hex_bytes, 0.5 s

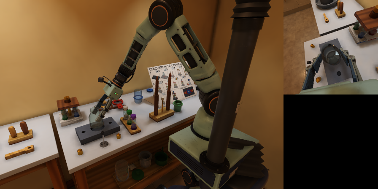R -236 422 708, -56 78 -27, -47 -3 88, 71. Base. Camera 1278, 0 40 92, 100 1 0

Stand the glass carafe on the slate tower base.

79C803869800800800873800800800
